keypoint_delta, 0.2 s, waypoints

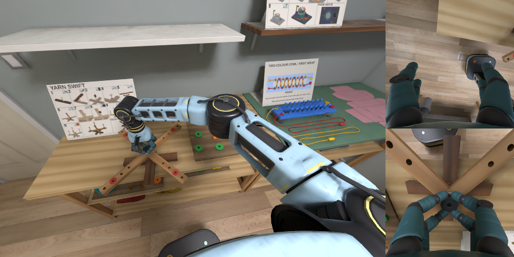R -207 485 335, 0 100 0, -99 0 -17, 4, tips 20 -11 128, 19 10 129, -19 9 128, -19 -10 129. L -610 309 105, 0 100 0, 94 0 33, 112, tips 19 66 131, 19 -66 131, -19 -66 131, -19 66 131. Base. Head -19 46. Camera 592, 0 73 69, 100 0 0

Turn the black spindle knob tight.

R500502500530500505473500494t499485504i500516503m500518504r500484503 L500500500500500500500500500 B500500500 E500500
